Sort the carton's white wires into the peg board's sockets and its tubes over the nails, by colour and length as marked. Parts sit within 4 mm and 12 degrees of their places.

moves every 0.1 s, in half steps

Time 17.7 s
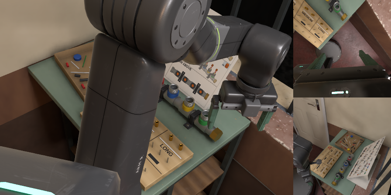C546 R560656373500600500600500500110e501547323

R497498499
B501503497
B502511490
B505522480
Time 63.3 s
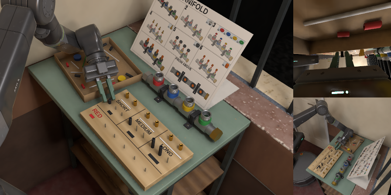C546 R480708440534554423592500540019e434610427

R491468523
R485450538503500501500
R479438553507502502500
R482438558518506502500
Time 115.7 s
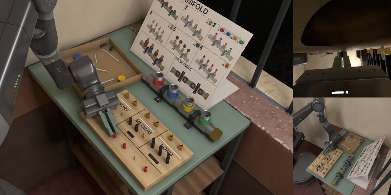C546 R486708404547543423586500552016e439599420

hold
hold
R498496501
R494484511
R486470525
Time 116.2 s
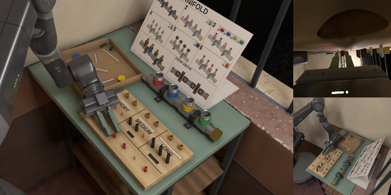C546 R486707405547543423586500552019e438598420

R478456545503500501500
R474446561503500503500
R472442573512498510500
R475446580524496519500
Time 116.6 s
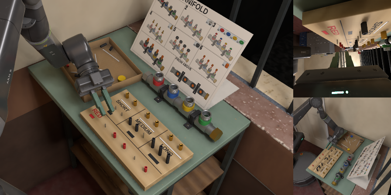C546 R480696419545549426585501553019e432591417

R479450585527496522500
R481458591527496522496
R484464594530496523500
R486470593530496523500
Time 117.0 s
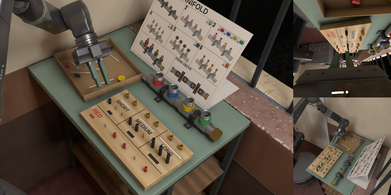C546 R476687436539568438583503555019e429582412

R489474594527496522500
R492480597527496522500
R494488596530496523500
R497492593530496523500
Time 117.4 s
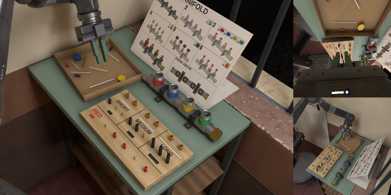C546 R474682458527585456581505559015e430583412

R498498591529496521500
R498504591529496521500
R499510588530496523500
R502514583530496523500
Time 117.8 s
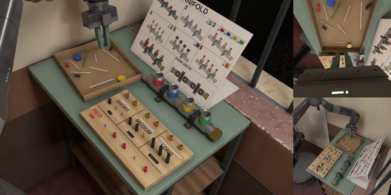C546 R473682482511597479577505563015e434589416

R503520576530496523500
R504524571530496523500
R504530567530498523500
R503538559530498523500
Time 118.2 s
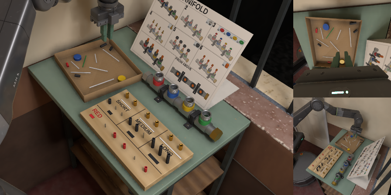C546 R474688499494600501575504566015e439597419

R504542550530496523500
R506546543529496521500
R504552533529496521500
R502556523527496522500
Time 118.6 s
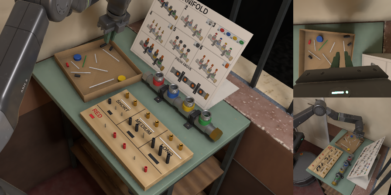C546 R474698509477595522572501569015e446604421

R502554512519498516500
R501546504510500509500
R499526498
R500508496503500501500
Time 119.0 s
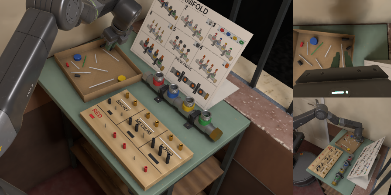C546 R475707511470590531571500570015e450610422

hold
hold
R499500498
hold
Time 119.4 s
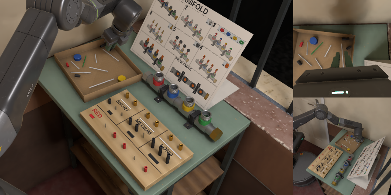C546 R475707511469590531571500570015e451610422

hold
R497498499
hold
hold
hold
